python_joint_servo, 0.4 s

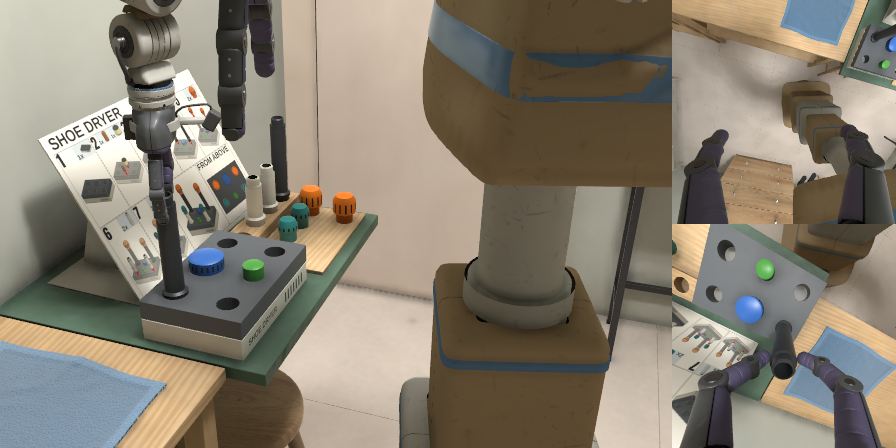R joints 85 5 -116 56 -65 10 47, 465 -165 211, 0 0 -100, -13 99 0, 30, tips 0 -24 146, 0 23 146. L joints 129 36 -90 134 -84 38 -80, 266 224 502, 0 0 -100, 0 -100 0, 126, tips 0 75 146, 0 -74 147. Torso joints 661. Base. Camera 169 769 666, 5 -89 -45, -100 -6 -1
right.servo_j([1.481, 0.088, -2.022, 0.974, -1.128, 0.170, 0.813])
right.gripper.move(0.030)
right.move_thumb(0.000, -0.024, 0.146)
right.move_index(0.000, 0.023, 0.146)
left.servo_j([2.248, 0.635, -1.567, 2.336, -1.470, 0.670, -1.402])
left.gripper.move(0.126)
left.move_thumb(0.000, 0.075, 0.146)
left.move_index(0.000, -0.074, 0.147)
torso.move(0.661)
base.move(0.000, 0.000, 0.000)

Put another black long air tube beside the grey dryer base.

right.servo_j([1.488, 0.090, -2.018, 0.981, -1.134, 0.170, 0.815])
right.gripper.move(0.042)
right.move_thumb(0.000, -0.029, 0.146)
right.move_index(0.000, 0.029, 0.146)
